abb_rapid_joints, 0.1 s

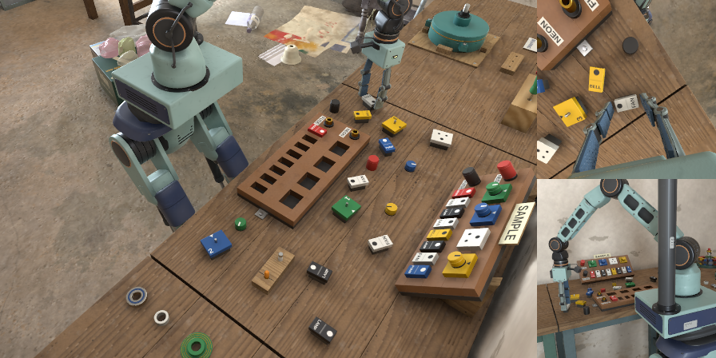R joints -40 42 9 94 -9 45 -14, 397 387 41, 0 0 -100, -92 39 0, 60. Torso joints 346. Base. Camera 770 -602 777, -41 54 -74, 79 61 2
MoveAbsJ [-39.8,42.2,9.4,93.7,-9.1,45.1,-14.0], vmax, fine, tool0;
g_MoveTo 59.7;
Set_torso [346.2];
Set_base [0.0,0.0,0.0];

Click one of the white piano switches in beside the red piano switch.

MoveAbsJ [-39.9,42.2,9.3,93.7,-9.0,45.0,-13.8], vmax, fine, tool0;
Set_base [-0.1,-0.2,0.0];
